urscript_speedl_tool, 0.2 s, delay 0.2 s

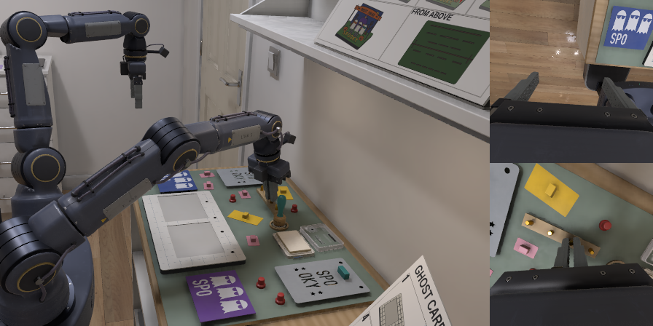R 114 585 1175, 17 97 19, 74 0 -67, 7. L -308 405 1424, 0 100 0, 31 0 -95, 110. Base. Camera 626, 3 39 92, 100 -7 0

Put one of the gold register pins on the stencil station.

speedl(in_tool([-0.140, 0.022, -0.091, 0.00, 0.00, 0.00]), a=5) # right
rq_move(245) # right
speedl(in_tool([0.192, 0.169, 0.087, -0.01, -0.02, 0.00]), a=5) # left
rq_move(119) # left
set_base([0.000, 0.000, 0.00])
